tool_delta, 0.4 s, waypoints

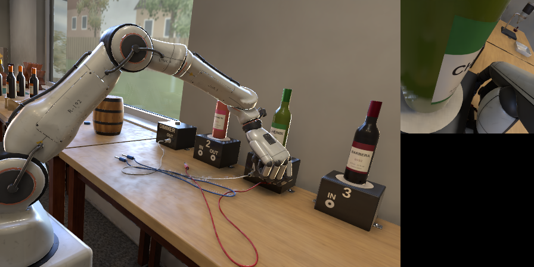R 276 319 815, 8 98 17, 70 7 -72, 0, tips 20 54 153, 29 81 156, 9 64 89, -15 62 79, -32 59 72. Base. Camera 348, 3 21 98, 99 -13 0

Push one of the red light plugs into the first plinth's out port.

R502499500500500499500t500499500i500502500m500500500r500500500l501500500 B500500500
